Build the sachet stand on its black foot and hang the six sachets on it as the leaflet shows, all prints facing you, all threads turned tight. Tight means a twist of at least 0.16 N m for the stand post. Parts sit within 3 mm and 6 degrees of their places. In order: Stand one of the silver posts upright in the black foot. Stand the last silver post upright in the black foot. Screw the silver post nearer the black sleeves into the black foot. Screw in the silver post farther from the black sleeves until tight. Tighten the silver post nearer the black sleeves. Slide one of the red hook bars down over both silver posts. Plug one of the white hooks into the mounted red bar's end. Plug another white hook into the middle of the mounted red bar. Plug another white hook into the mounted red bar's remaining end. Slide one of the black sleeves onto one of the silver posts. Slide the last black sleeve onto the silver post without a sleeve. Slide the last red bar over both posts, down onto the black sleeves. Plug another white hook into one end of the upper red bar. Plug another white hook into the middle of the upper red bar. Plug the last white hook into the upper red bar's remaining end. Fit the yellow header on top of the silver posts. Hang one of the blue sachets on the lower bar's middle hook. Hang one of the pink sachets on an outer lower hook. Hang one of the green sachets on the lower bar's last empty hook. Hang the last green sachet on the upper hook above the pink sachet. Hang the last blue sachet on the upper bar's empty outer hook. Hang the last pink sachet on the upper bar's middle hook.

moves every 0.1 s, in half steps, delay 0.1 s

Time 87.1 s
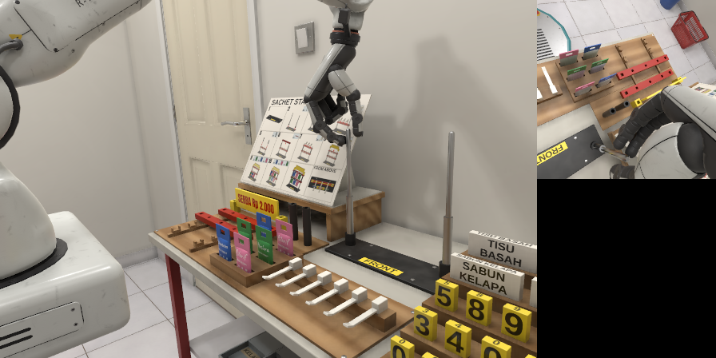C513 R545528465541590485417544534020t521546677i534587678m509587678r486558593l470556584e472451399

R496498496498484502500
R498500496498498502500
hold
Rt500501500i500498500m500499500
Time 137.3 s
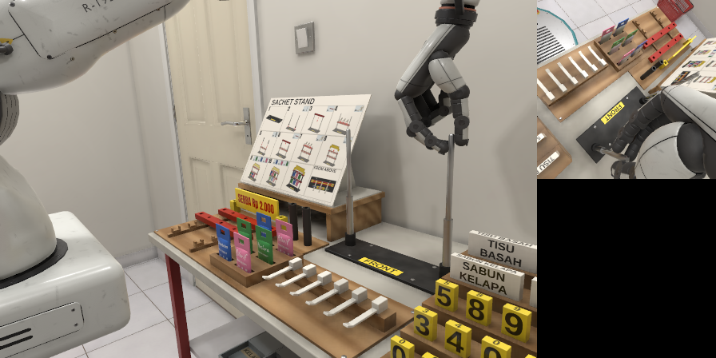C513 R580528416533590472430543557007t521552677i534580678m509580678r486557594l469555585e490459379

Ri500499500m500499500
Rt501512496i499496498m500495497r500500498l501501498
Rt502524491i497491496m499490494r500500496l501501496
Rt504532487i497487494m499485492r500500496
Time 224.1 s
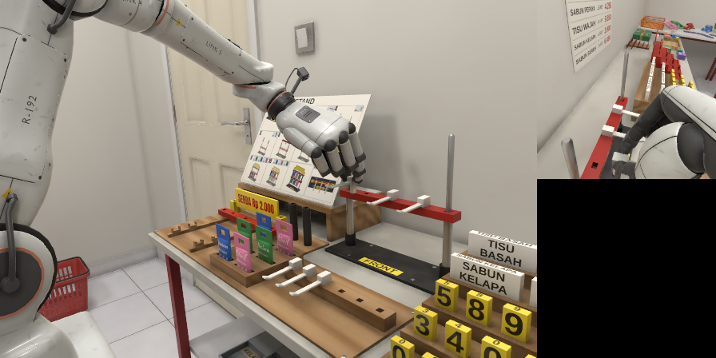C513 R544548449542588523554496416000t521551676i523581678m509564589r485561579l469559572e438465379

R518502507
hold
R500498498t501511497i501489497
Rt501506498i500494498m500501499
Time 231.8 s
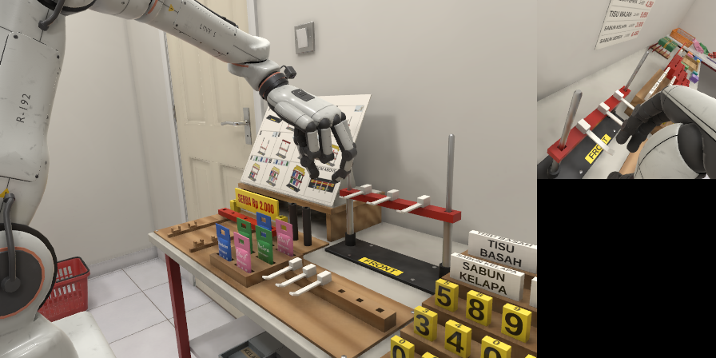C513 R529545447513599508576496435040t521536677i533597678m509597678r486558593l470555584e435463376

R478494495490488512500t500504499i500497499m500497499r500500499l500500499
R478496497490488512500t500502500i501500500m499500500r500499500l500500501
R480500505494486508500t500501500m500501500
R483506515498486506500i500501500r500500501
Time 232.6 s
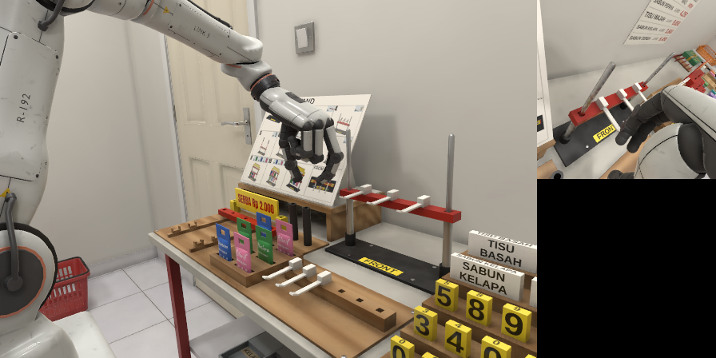C513 R521548453502600503588500453037t521537676i534595678m509596678r486557594l470555585e434463376

R490522540506482498500
R490522540508482498500
R491522538508482496500
R493522534508482496500
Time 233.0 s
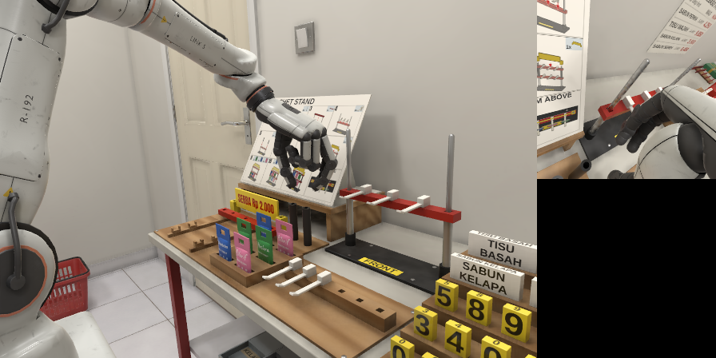C513 R519553462503600506594500466037t521537676i534595678m509596678r486557594l470555585e434463378

R495524528506486498500
R499526522506490500500
R505530514
R508528506
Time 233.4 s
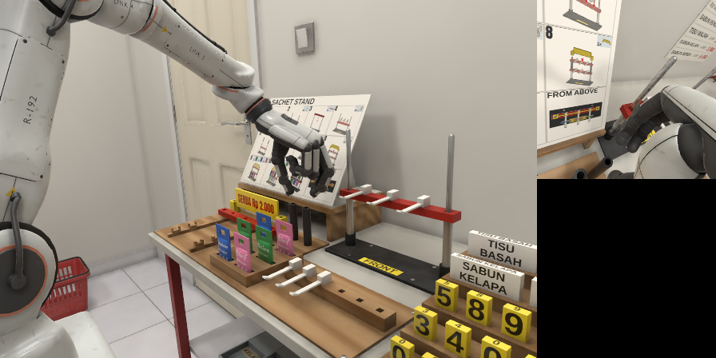C513 R518559469503600509597500475037t521537676i534595678m509596678r486557594l470555585e434464380

R506520502
R504514500
hold
R500500498
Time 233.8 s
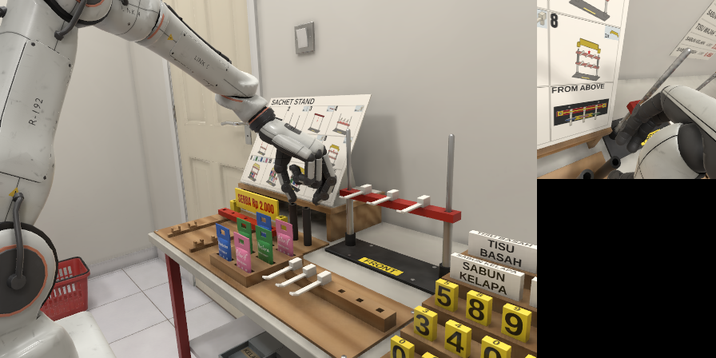C513 R520564470503599510597500475037t521537676i534595678m509596678r486557594l470555585e436465382

hold
hold
R500504498
R500514498
R500528498
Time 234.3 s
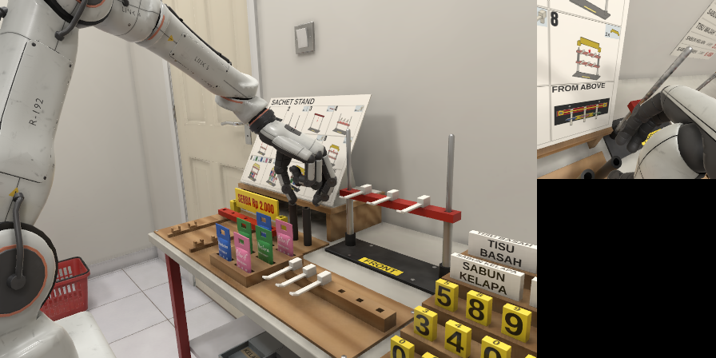C513 R520565470503599510597500475037t521537676i534595678m509596678r486557594l470555585e436466383

R500534498
R500530498500500498500
R500520498
R498508498
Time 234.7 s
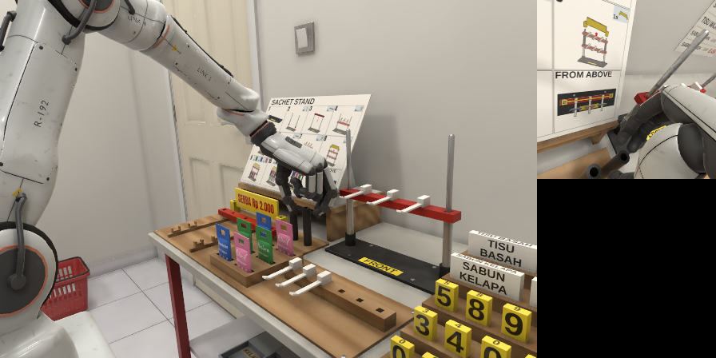C513 R520572470504599510597499475037t521537676i534595678m509596678r486557594l470555585e437467385

hold
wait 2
Rt500504500i500496500m500495500
hold
Rt500504500i500496500m500495500
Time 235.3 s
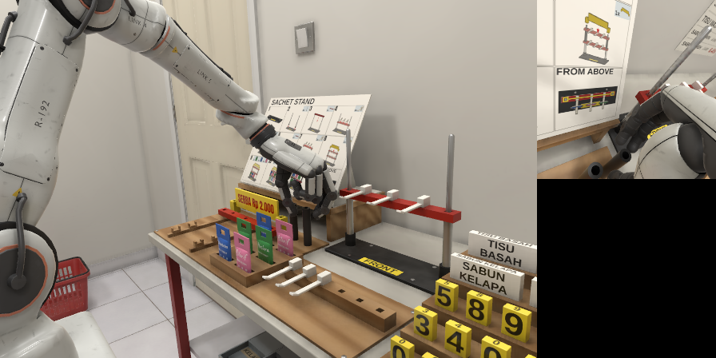C513 R520572470504599510597499475035t521538676i534594678m509595678r486557594l470555585e437467385

Rt500504500i500496500m500495500
Ri500496500m500495500
Rt500503500i500496500m500495500
Rt500504500i500495500m500495500
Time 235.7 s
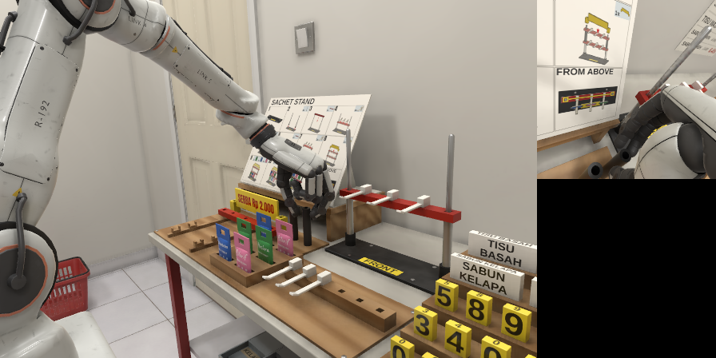C513 R520572470504599510597499475023t522544676i534589678m509588678r486557594l470555585e437467385

Ri500495500m500495500
Rt500504500i500495500m500495500
Rt500504500i500495500m500495500
Rt500499500i500495500m500500499
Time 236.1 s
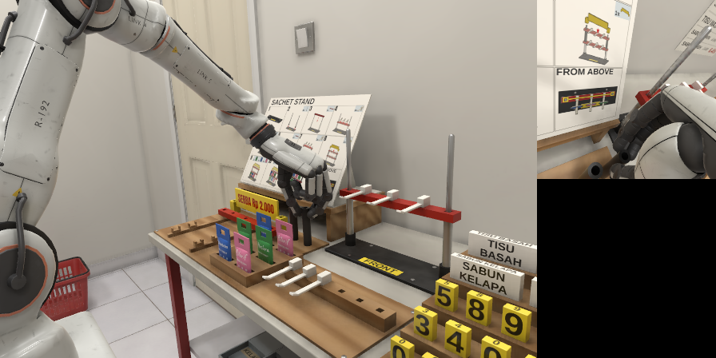C513 R520572470504599510597499475014t522547677i534583678m509582678r486557594l470555585e437467385

Rt500502499i500499499m500498499
Rt500509498i499498499m500496498r500500498l500500498
Rt501515496i499496498m499494498r500500496l501500496
Rr500500496
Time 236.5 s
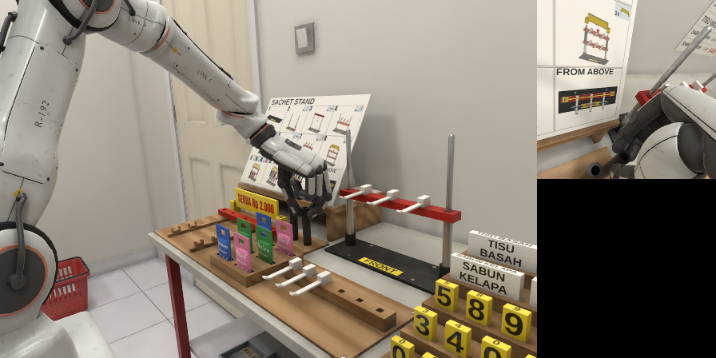C513 R520572470504599510597499475012t522548677i534581678m509580678r486557593l470555584e437467385

Ri498493498m500493498r500500496l501501496
R500492496t502510497r500500496l501501496
R500482496r500500496
R498462492r500501496l500501497
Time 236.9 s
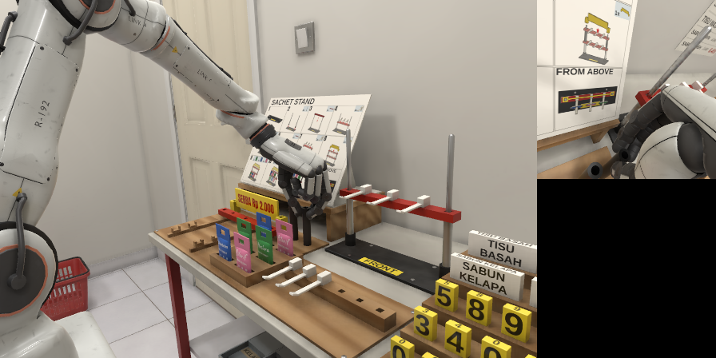C513 R520572470504599510597499475009t521550676i534581678m509579678r486557588l470556579e437467385

R493440484m499495497r500501496l500501497
R491418476t502512497m499494497r500501496l500501497
R491406470r499501497l500501497
R491400466t502514496i499492497r499501497
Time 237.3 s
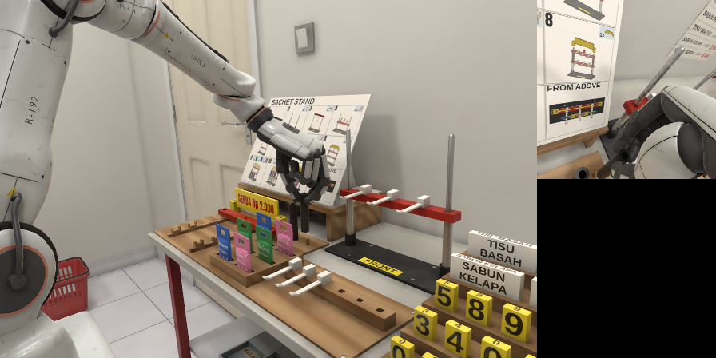C513 R519560468504599510597499475009t521550676i533581678m508579678r486558583l470557575e434464379

R491398466t502515495m500493497r499502498l500501498
R497402462t502516495i498491497l500501499
R508406458r500502499
R524416451r500502499
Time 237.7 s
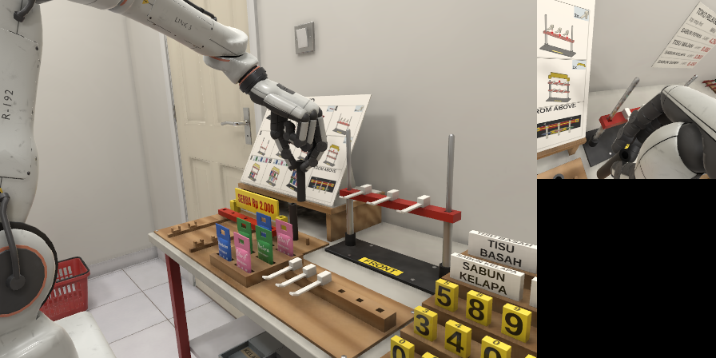C513 R517539461504599511597498475008t521550676i534580678m509579678r486559580l469559572e429460369

R540422446
R550426440t502513496i498492497m500494497
R554428440t502511497i498493498
R556428440t502513496i498492497
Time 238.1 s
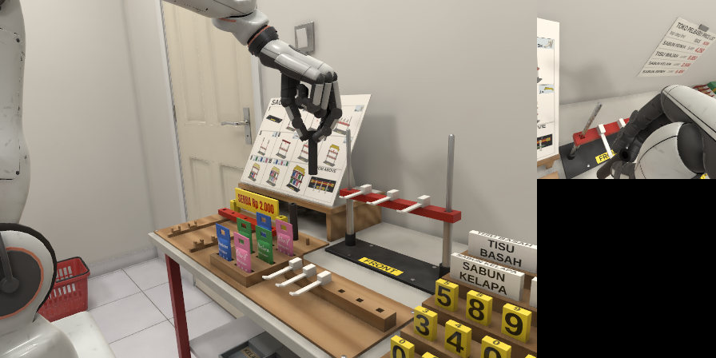C513 R525522450504599510597499475008t521550676i534581678m509579678r486561579l469559572e428458363

R556430440t502515496i498491497m499493497
R556436440t502516495
R562438440
R568452443i498491496
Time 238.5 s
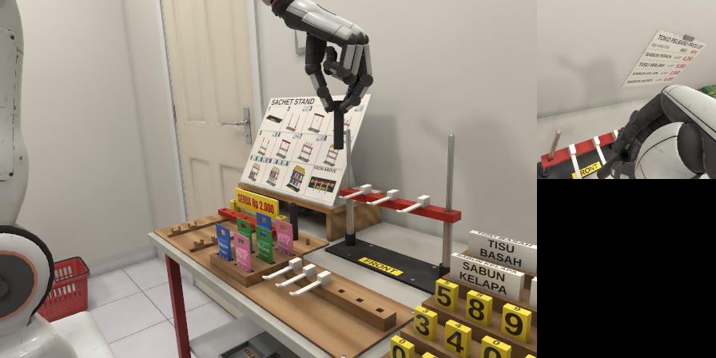C513 R537508437503599510597499475008t521550676i533580678m508579678r486561579l469559572e429458361

R576466447
R584478451
R590484451
R590488453
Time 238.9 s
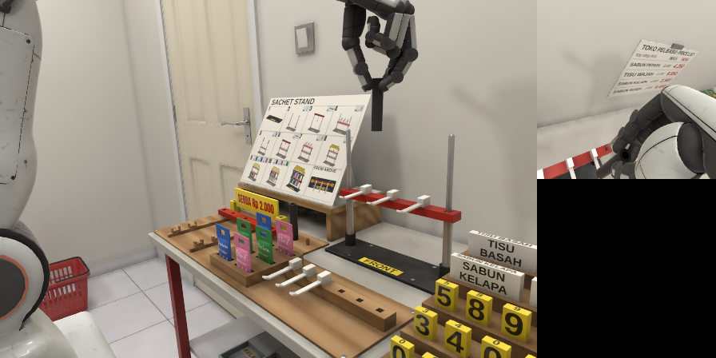C513 R553500425503599510597500475008t521551676i533580678m508579678r486561579l469559572e437460363

R586494457
R579500467
R563508482
R548510490
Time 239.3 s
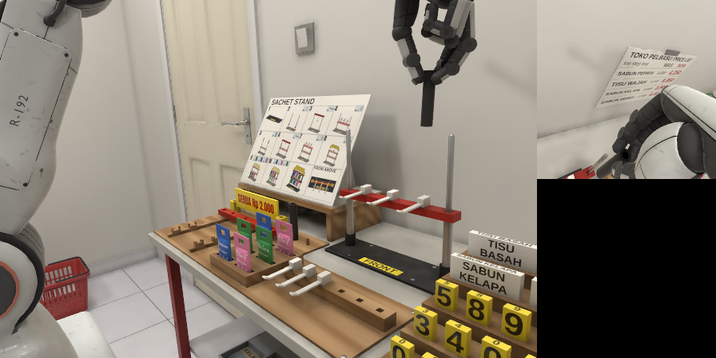C513 R572499417502600510597500475008t521551676i533580678m508579678r486561579l469559572e450465366

R528510497
R514504499
Rt503510497i499493498m500495498
hold
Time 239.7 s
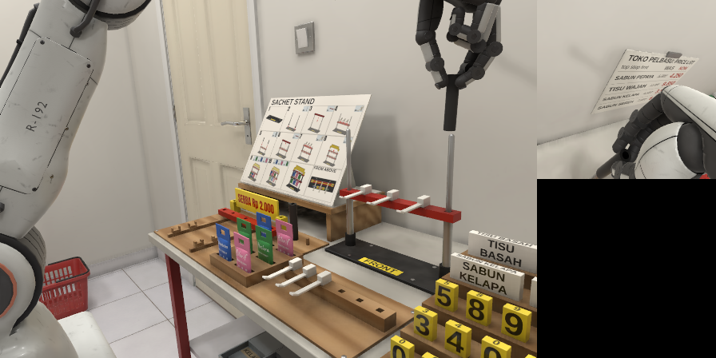C513 R579501415503599510597500475008t521551676i533581678m508579678r486561579l469559572e456468368

R498498500
Rt502510497
R498500500
hold
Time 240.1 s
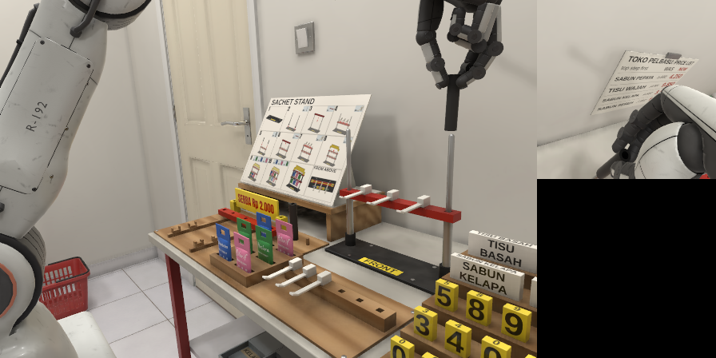C513 R580501415504599510597499475008t522550676i534581678m508579678r486561579l469559572e455468368

R496500500
hold
hold
hold
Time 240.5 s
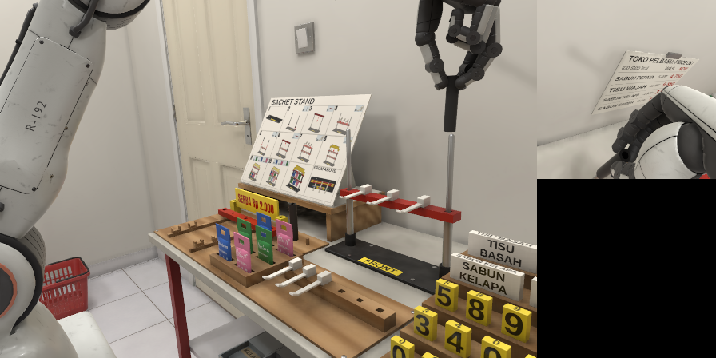C513 R579501416504599510597499475008t522550676i534580678m508579678r486561579l469559572e455468368

R498500500496500498500
R498502500494500496500
R498508502494500498500t502511497
R500510498
R500512500498500500500
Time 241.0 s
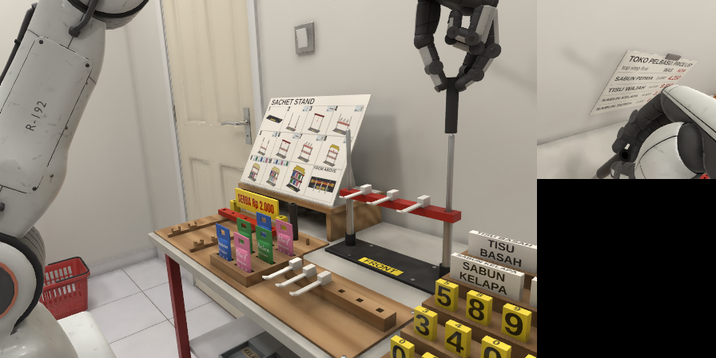C513 R579502416505600506597497475008t522550676i534580678m508579678r486561579l469559572e455468369

R498506498
R498502498
R498498498
hold
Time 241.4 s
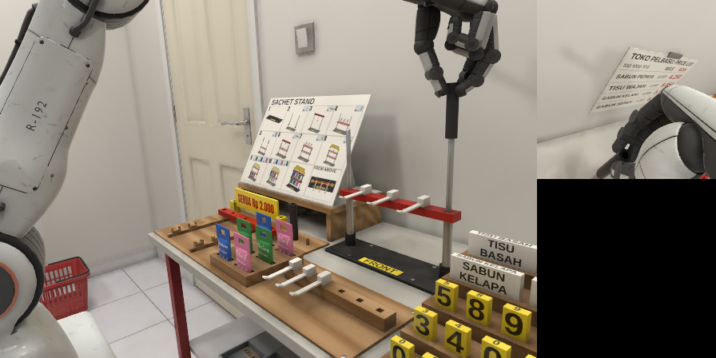C513 R579504416505600505597496475008t522550676i534580678m508579678r486561579l469559572e455468369

hold
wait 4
R500512496
R500528496
R498550498
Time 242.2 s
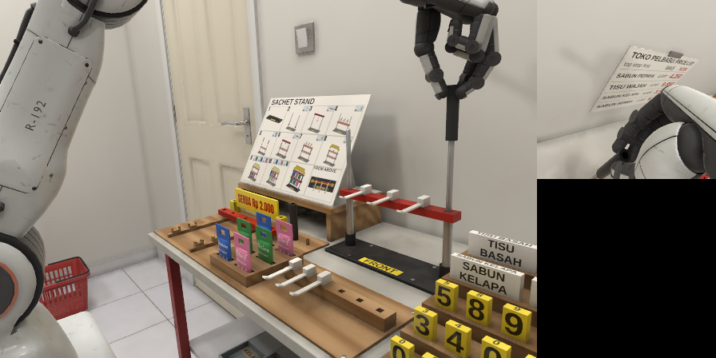C513 R580506416505600505597497475008t522550676i534580678m508579678r486561579l469559572e454467369

R498566500
R498576498t501511497i498492497
R498576498
R498574498t502513496i498491497
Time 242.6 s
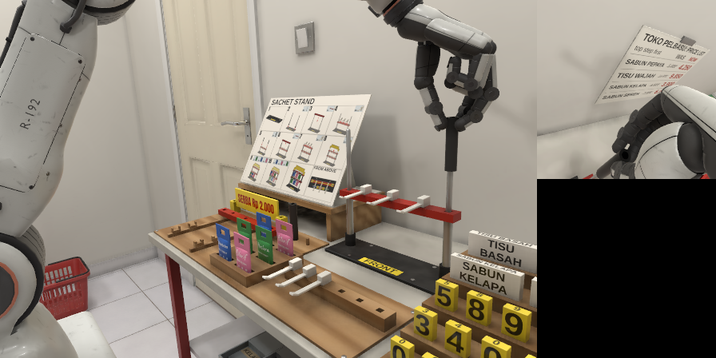C513 R580521416505600505597497475008t521550676i534580678m508579678r486561579l469559572e452466368

R498568498502500498500t502515495i498491497m500494497
R498554498t503516495i498490497
R498538498m500493497
R498522498
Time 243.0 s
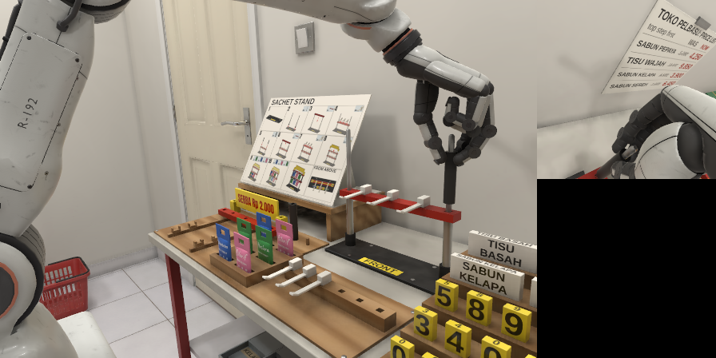C513 R580535416505600506597496475008t521550676i534580678m508579678r486561579l469559572e452466367

R498514498t502510497i498493497m500496498
hold
hold
hold
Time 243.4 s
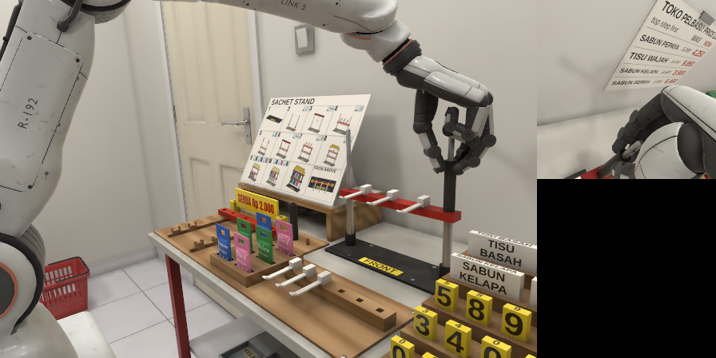C513 R580538416505600506597496475008t521550676i534580678m508579678r486561579l469559572e452466367

Rt501505499i499496499m500498499
Rt500501500i500499500m500499500
Rt500499500i500501500m500501500
Rt500499500i500502500m500502500
Rt500498500i500502500m500503500
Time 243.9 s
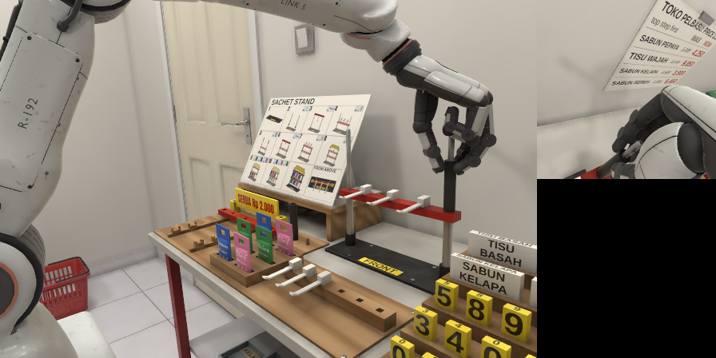C513 R580538416506600506597496475012t521548677i534581678m508580678r486561579l469559572e452466367

Rt500498500i500503500m500503500
Rt501492500i500509500m500510500r500498505l501498504
Rt501490500i500512500m500513500l500498504
Rt500493500r500496506l501497508
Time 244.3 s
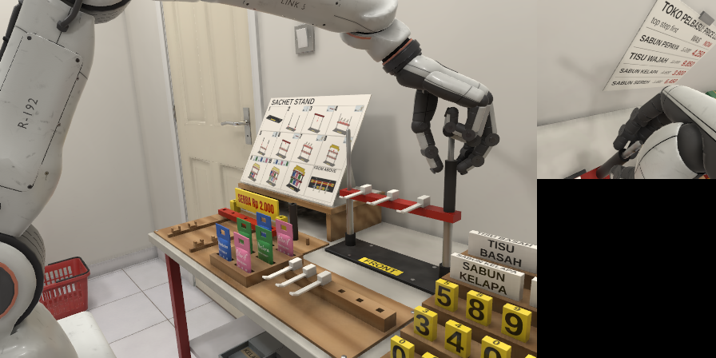C513 R580538416506600506597496475025t521543677i534589678m509588678r486559582l469558575e452466367

Rt500497500r500498507l500499505
Rr500499506l500500504
Rr500501505l501500502
R498490498r500500503l501500502
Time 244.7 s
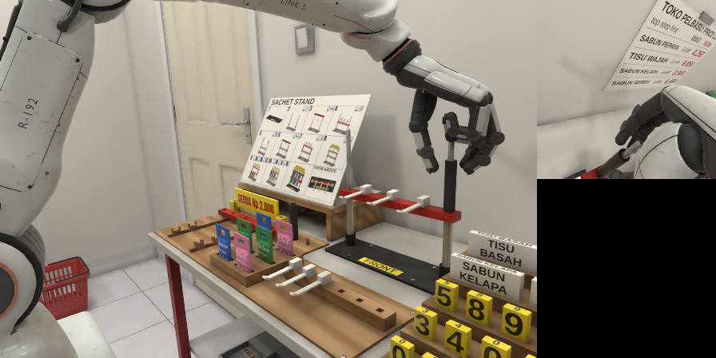C513 R580538416506600506597496475037t521538677i534595678m509595678r486557590l469556581e452466367

R498476498r500500503l501500502
R496452498l500500502
R494428496
R478420499
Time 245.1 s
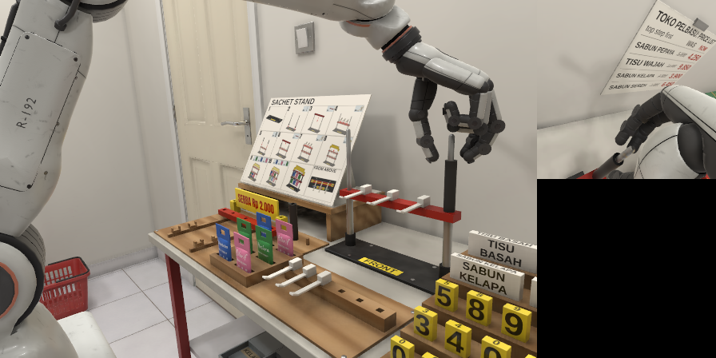C513 R579531416506600506597496475037t521537677i534595678m509595678r486557594l469556584e451465367

R456430504l501499501
R434452512
R417478523502500502500
R407500533
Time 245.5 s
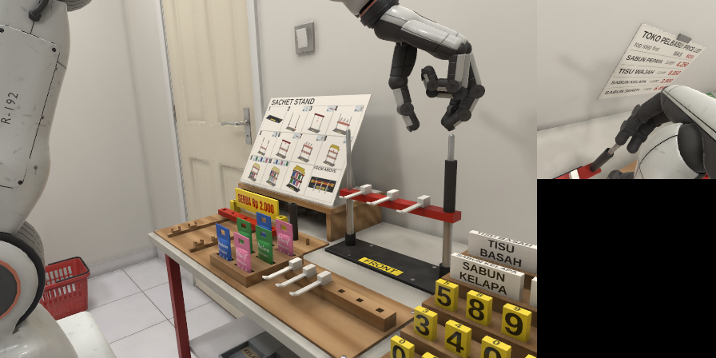C513 R569518417506600507597496475037t521537677i534595678m509596678r486557594l470555585e444462365

R403510538502500504500
R401512542502500504500
R404514544502500504500
R410520549502500504500
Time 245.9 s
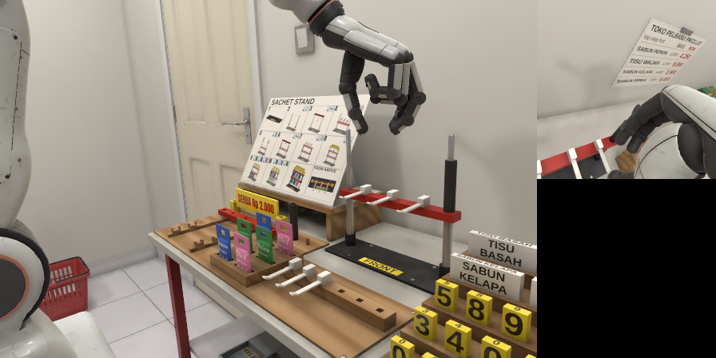C513 R548520426506599509597497475037t521537677i534595678m509596678r486557594l470555585e432459360

R418526559
R426530567
R431536577500498504500
R435538578
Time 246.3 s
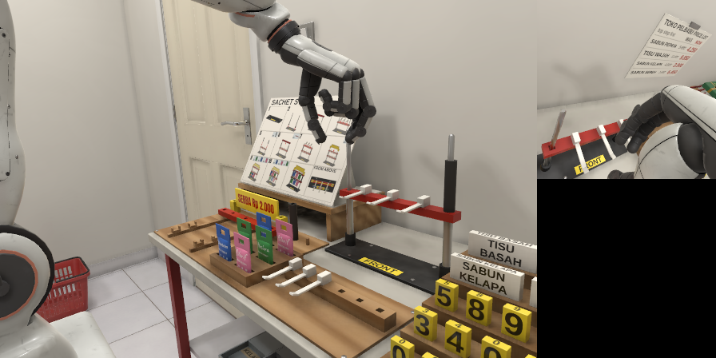C513 R531525440505599510597498474037t521537677i534595678m509596678r486557594l470555585e427458359

R437536578
R439538576
R443542574
R453552574
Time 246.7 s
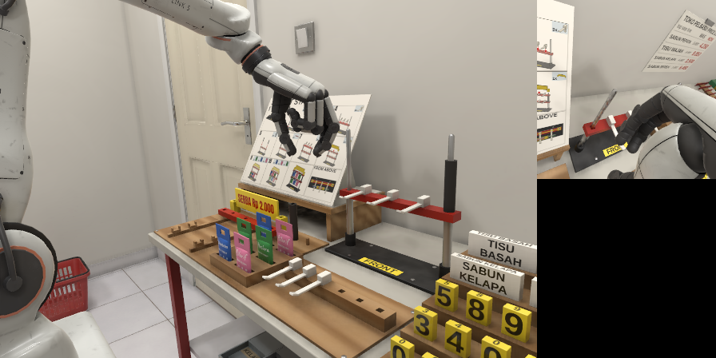C513 R518534457504599509597498475037t521537677i534595678m509596678r486557594l470555585e428459366

R469562569
R480574565
R488580558
R496576548
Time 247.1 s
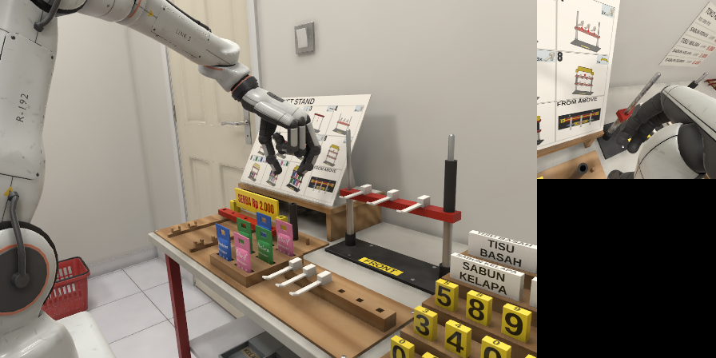C513 R511548472504600509597499475037t521537677i534595678m509596678r486557594l470555585e431463378

R501568536
R505554522
R506536508
R506518502
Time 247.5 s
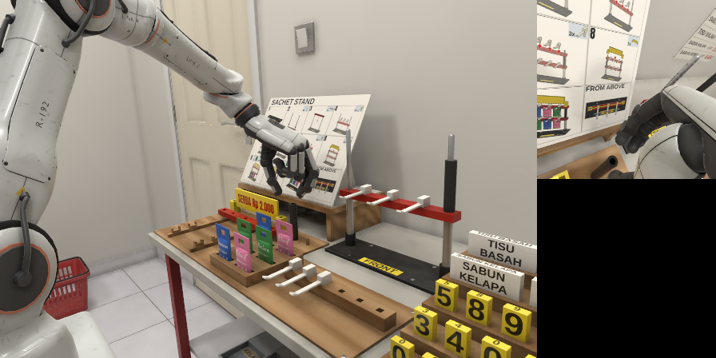C513 R512562480503600509597499475037t521537677i534595678m509596678r486557594l470555585e435468387

hold
hold
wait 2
R500498496
R502498496
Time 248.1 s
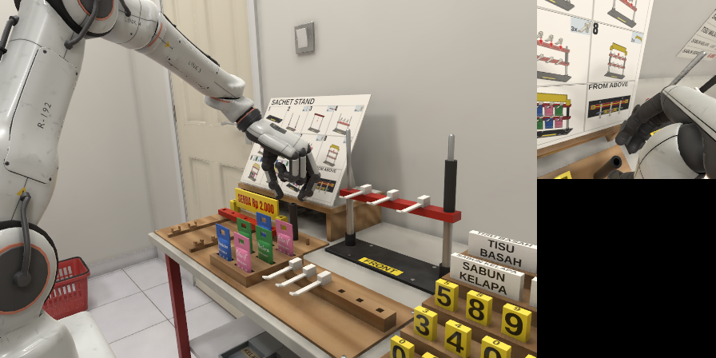C513 R512564480503599510597499475037t521537677i534595678m509596678r486557594l470555585e435468388

R502496496
hold
hold
hold
R500506498
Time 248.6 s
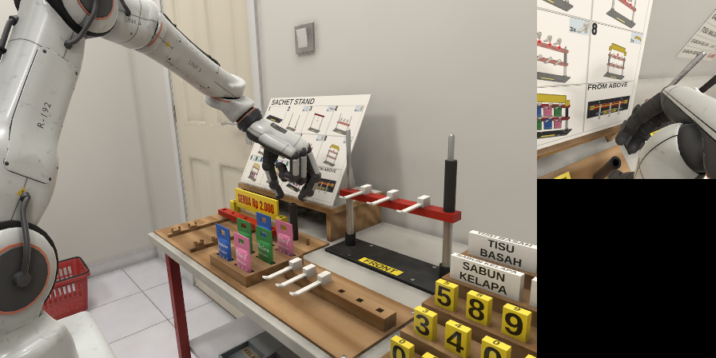C513 R512563480503599510597499475037t521537677i534595678m509596678r486557594l470555585e435468388

R500516498
R500530496
R500534496
R500530498
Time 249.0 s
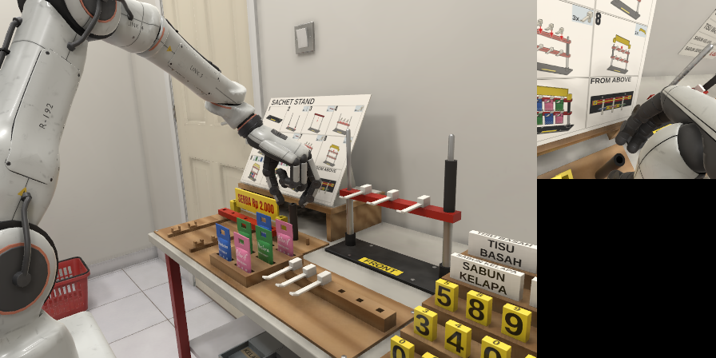C513 R513568480503599510597499475037t521537677i534595678m509596678r486557594l470555585e436469389

R500522498
hold
R500500496
hold
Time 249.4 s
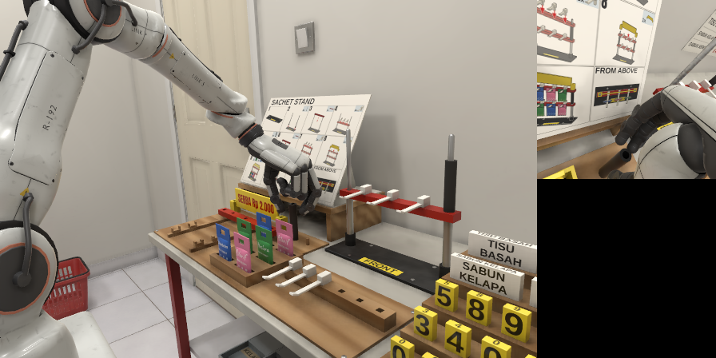C513 R513573480503599510597499475037t521537677i534595678m509596678r486557594l470555585e437470391

hold
Rt500503500i500497500m500497500
Rt500505500i500495500m500494500
Rt500505500i500495500
Rt500505500i500494500m500494500
